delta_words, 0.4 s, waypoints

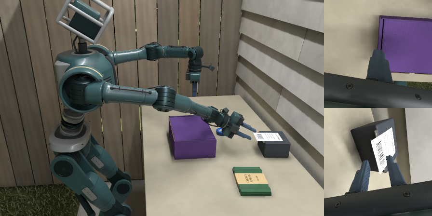R 396 657 1241, 89 46 -4, 46 -89 -2, 32. L 156 539 1452, 0 100 0, -9 0 -100, 0. Base. Camera 1547, -1 39 92, 100 1 0

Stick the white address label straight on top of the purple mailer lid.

R right 23 up 5 tipaway 0 L left 1 down 1 tipaway 0 B500500500
